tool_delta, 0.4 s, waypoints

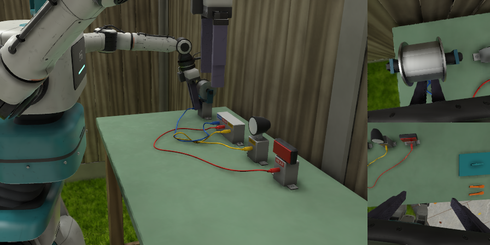R 61 169 813, 0 100 0, 11 0 -99, 128. L 58 462 1564, 23 97 7, 32 0 -95, 11. Base. Camera 1350, 0 32 95, 100 -1 0

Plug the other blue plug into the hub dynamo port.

R502499501500500500500 L503500502500502500489 B500500500
